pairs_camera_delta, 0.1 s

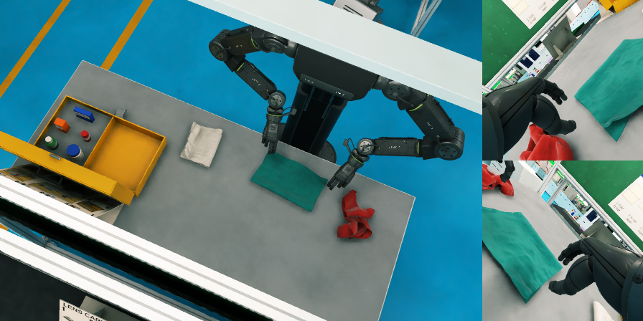R 125 -58 1960, -10 60 80, -11 79 -60, 40, tips 12 13 105, 20 66 105, 5 66 105, -8 34 56, -18 33 50. L 374 88 1920, -23 54 81, 62 -56 55, 40, tips 12 -13 104, 20 -65 105, 6 -66 105, -8 -34 55, -18 -33 50. Base. Camera 1894, 6 -37 -93

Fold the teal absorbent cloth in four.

R: position x=+3 y=+1 z=-3 rotation rx=+1.4 ry=-0.1 rz=-2.2 grip=+1 thumb thumb_x=+0 thumb_y=+0 thumb_z=+0 index index_x=+0 index_y=+0 index_z=+0 middle middle_x=+0 middle_y=+0 middle_z=+0 ring ring_x=+0 ring_y=+0 ring_z=+0 little little_x=+0 little_y=+0 little_z=+0 | L: position x=-3 y=+1 z=-5 rotation rx=+1.1 ry=+1.3 rz=+1.6 grip=+1 thumb thumb_x=+0 thumb_y=+0 thumb_z=+0 index index_x=+0 index_y=+0 index_z=+0 middle middle_x=+0 middle_y=+0 middle_z=+0 ring ring_x=+0 ring_y=+0 ring_z=+0 little little_x=+1 little_y=+0 little_z=+0
